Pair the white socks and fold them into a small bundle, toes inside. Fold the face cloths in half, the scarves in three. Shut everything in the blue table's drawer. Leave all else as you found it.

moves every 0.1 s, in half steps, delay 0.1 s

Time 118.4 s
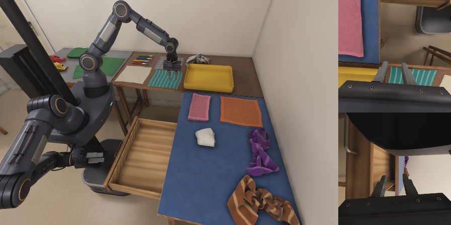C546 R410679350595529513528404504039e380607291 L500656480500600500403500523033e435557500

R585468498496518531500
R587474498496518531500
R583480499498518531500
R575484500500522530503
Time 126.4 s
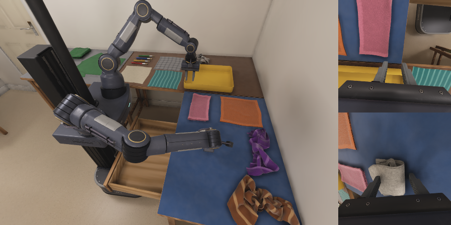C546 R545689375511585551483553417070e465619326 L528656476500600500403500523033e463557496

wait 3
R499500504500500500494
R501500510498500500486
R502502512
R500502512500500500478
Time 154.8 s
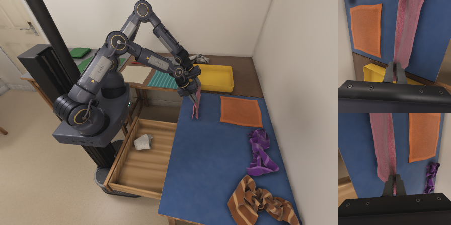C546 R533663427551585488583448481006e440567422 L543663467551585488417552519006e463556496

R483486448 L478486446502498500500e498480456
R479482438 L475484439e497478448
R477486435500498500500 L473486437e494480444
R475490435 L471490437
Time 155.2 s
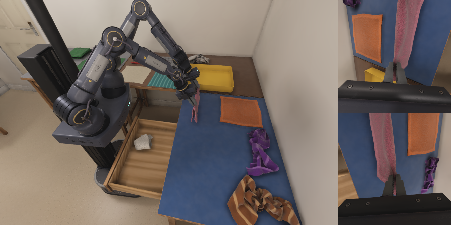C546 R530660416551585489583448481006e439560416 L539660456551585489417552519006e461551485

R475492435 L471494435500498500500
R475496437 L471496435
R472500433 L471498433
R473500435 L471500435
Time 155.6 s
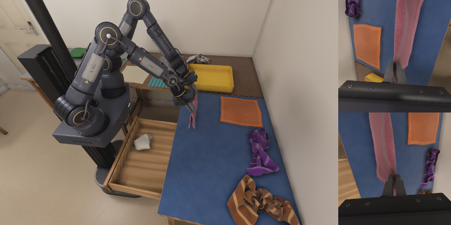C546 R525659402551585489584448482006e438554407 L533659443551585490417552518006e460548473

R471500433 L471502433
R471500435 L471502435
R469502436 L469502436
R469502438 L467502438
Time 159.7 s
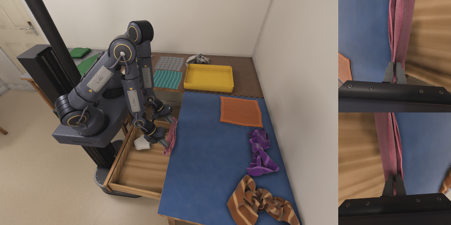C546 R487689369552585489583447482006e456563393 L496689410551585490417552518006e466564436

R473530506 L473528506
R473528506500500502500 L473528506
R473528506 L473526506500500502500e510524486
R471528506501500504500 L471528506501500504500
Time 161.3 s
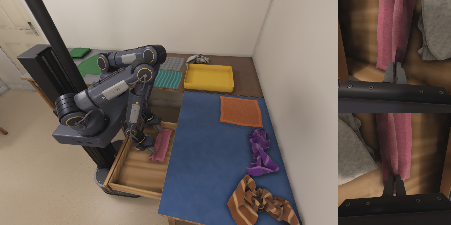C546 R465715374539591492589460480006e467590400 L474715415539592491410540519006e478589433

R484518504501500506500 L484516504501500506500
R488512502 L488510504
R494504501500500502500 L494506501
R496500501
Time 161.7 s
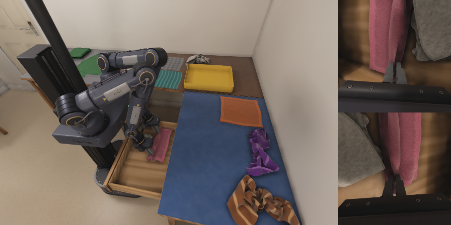C546 R463718375537593492590462480006e468593400 L472717415537593492409538519006e479592433

L498500500
hold
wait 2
R502492500 L500492500
R504486499500500498500 L504486499
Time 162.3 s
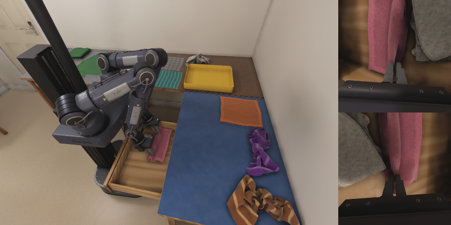C546 R463717375537593492591462480006e468592400 L472717415537593492409538519006e479592433

R506478497499500496500 L506478499501500496500
R508472497499500496500 L508472499
R512464496499498494500 L512462496499500494500
R516460498497498492500 L516458498499500492500
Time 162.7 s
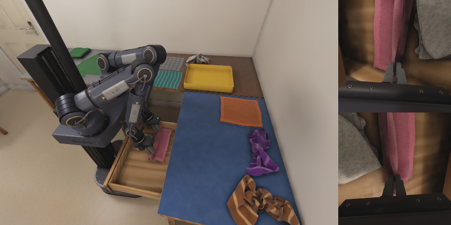C546 R465712374540591492589460481006e467587399 L474712415539592492410540519006e478586433

R518456498497500492500 L518456498499500492500
R518456496499500492500 L520456495499500492500e483456506
R520458495499500494500 L520458495499500494500e483458506
R522458495499500494500 L520458495499500494500e483460508
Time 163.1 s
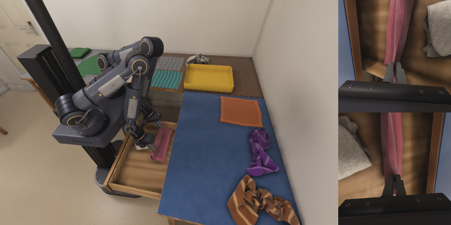C546 R469703373544589491587455481006e463578399 L478703414544589491413545519006e474577435

R523458495499500492500 L523458495497500492500e484462512
R523460495497500492500 L525460494499500492500
R527460494497500492500 L527460494499500492500
R529462494499500492500 L529462494499500492500
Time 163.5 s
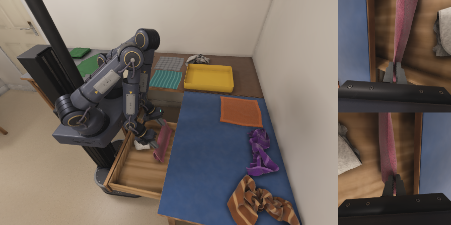C546 R475694372548587489585450482006e458569398 L483694413549587490415550519006e471569437

R533468493499500492500 L533468493499500492500
R535472493499500494500 L535472493499500494500
R539476492499500494500 L537476493497500494500
R539478491497500494500 L539480492497500494500
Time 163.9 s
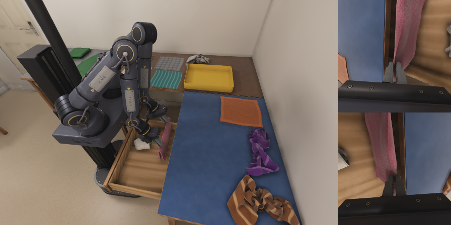C546 R483689371552584489583446482006e455563395 L491689411552585489417553518006e469565440

R535484493497500494500 L537484493499500494500
R530488496 L529488494
R522492495 L521490493
R516494496500500498500 L516494496500500498500
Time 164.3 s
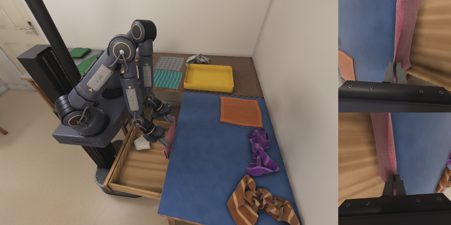C546 R489686369554583488581444483006e454561394 L498686410554583489419555518006e468563441

hold
R502498500
L498498500
hold
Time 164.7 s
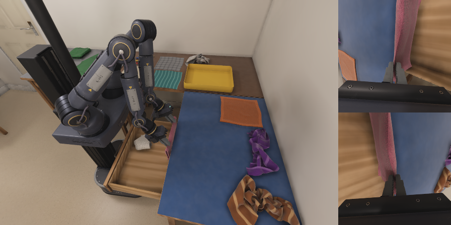C546 R490686369555583488581444483006e454561394 L499686409555583489419556518006e468563442

hold
hold
hold
hold
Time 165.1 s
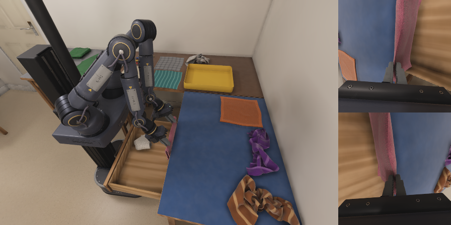C546 R490686369555583488581444483006e454561394 L499686409555583489419556518006e468563441

hold
hold
hold
hold
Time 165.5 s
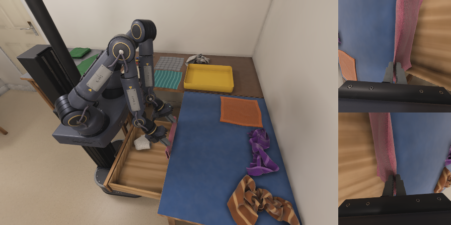C546 R490686369555583488581444483006e454561394 L499686409555583489419556518006e468563441

hold
hold
hold
hold
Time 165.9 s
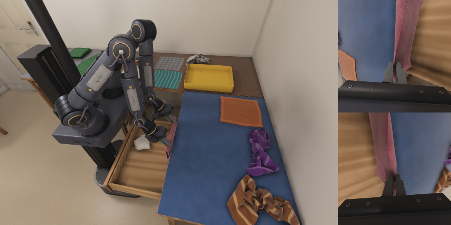C546 R490686369555583488581444483006e454561394 L499686409555583489419556518006e468563441

B499496500
B496485500
B493470500
B490455500
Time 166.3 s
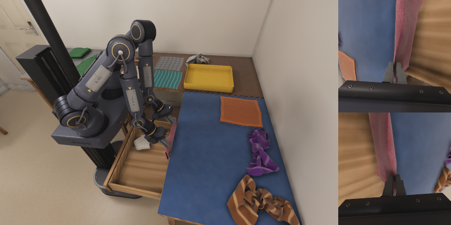C546 R488686364555583488581444483006e452561388 L497686405555583488419556517006e466563436

B488446500
B486441500
B486443500
B487447500
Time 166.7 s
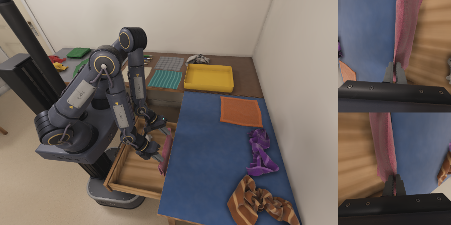C546 R479686341555583488581444483006e443561366 L488686381555583489419556518006e457563413

B490457500
B493468500
B497484500
hold
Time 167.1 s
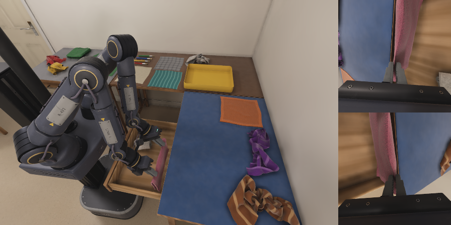C546 R474686327555583489581444483006e438561352 L483686367555583489419556518006e452563400

hold
hold
hold
hold
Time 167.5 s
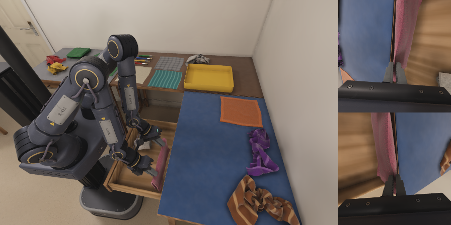C546 R475686328555583488581444483006e438561353 L483686368555583489419556518006e452563400

hold
hold
hold
hold
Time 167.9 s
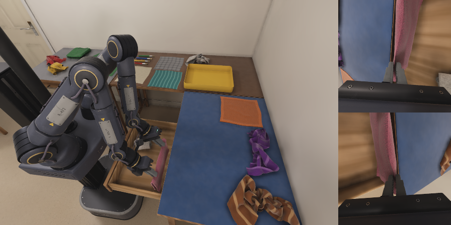C546 R475686328555583488581444483006e438561353 L483686368555583489419556518006e452563400

hold
R495502497 L496502499
R493508495500500502500 L493508495500500502500
R489514491501500506500 L491512491501500504500
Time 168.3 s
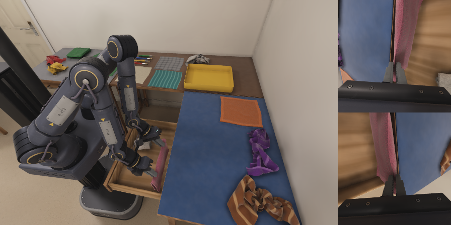C546 R474687327554583488581444483006e439562352 L482687368554583489419556518006e452564400

R487516492501500506500 L487516492501500506500
R479522495503500506500 L479522497501500508500
R474526502503500508500 L474526502501500508500
R471524506501500508500 L470524504501500508500
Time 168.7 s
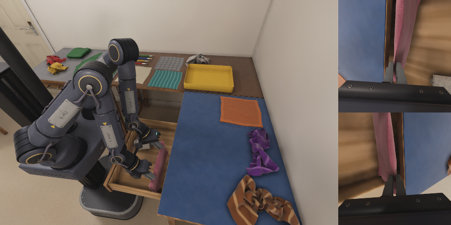C546 R470691326550586490584449482006e442565349 L479691367550586490416551518006e454567398

R467520509501500508500 L467522507501500508500
R463518507501500508500 L465520509501500508500
R463516507501500508500 L465518509501500508500
R465516509501500508500 L465516509501500508500
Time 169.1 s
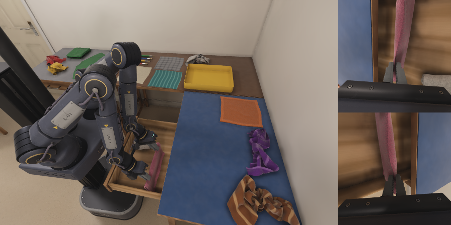C546 R463696328545589490587454482006e443568351 L472696368545589490413546519006e455570397

R463516509503500510500 L463514509501500508500
R463516507503500510500 L463514507501500510500e498506488
R463516507501500510500 L463516507503500510500e498508486
R465518507501500510500 L465520507503500510500e503512490
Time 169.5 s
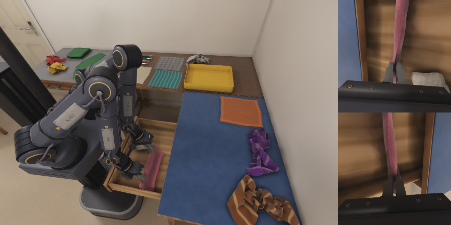C546 R456699329539592492590460481006e445570351 L465699370539592492410540519005e456571395

R465520507501500510500 L465522509502500512500
R467522507504500512500 L467522507502500512500
R467524509504500512500 L465522507504500512500
R469524506502500512500 L467524507504500512500
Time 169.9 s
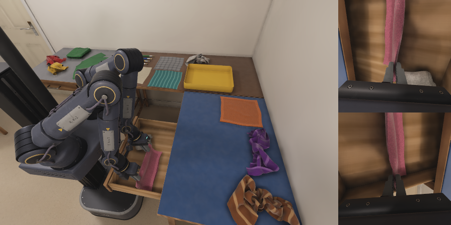C546 R449704331532595494593468480006e447574350 L458704371532595493407532520005e457575394

R467526507502500512500 L469524508502500512500
R469526506504500512500 L471526508502500512500
R469528506504500514500 L471528506502500514500
R473526506502500514500 L470528504504500514500
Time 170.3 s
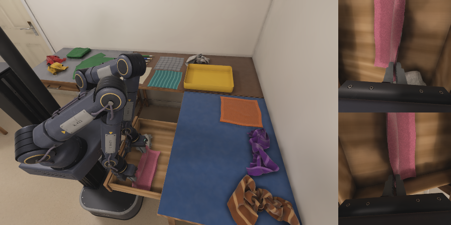C546 R443710332523597495595476480006e450579349 L452710372523597495405524520005e459579393

R473528506502500512500 L471528506504500512500
R477524505503500508500 L477524505501500508500
R480520505503500508500 L482520504501500506500e505520493
R486516504 L486516504501500506500e503514494
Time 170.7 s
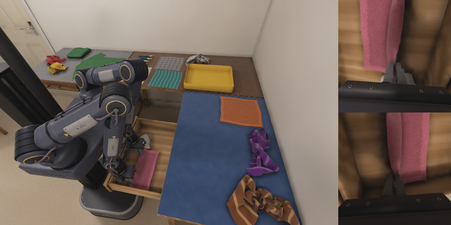C546 R438715333516599497596484480005e453584348 L447715373516599496404517521005e460584391

R490512501501500504500 L488512502e501510494
hold
hold
hold
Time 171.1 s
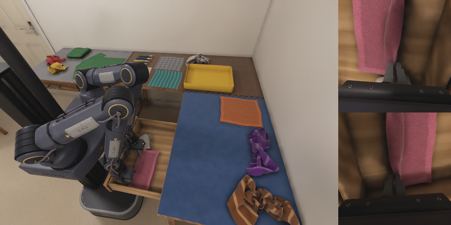C546 R437717333514599497597485480005e454586347 L446717374515599497403515521005e460586390

hold
R498500500500500500509 L498500502500500500509
hold
hold
hold
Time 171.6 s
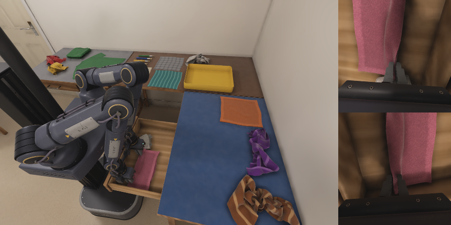C546 R437717333514599497597485479014e454586347 L446717374515599497403515521012e461586391

hold
hold
L500498500
hold
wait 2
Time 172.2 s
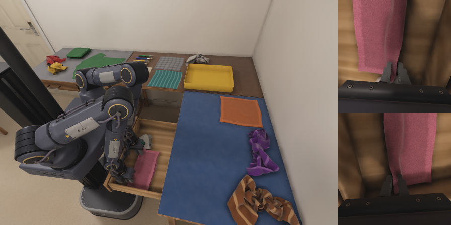C546 R437717333514599497597485479014e454586347 L446717374515599497403515521014e461586391

R498498502500500500504 L498500500500500500504
hold
R496498501500500498505 L496498501500500500505
R492498501 L492498501
R488498502 L488496504
R486496504 L484496504
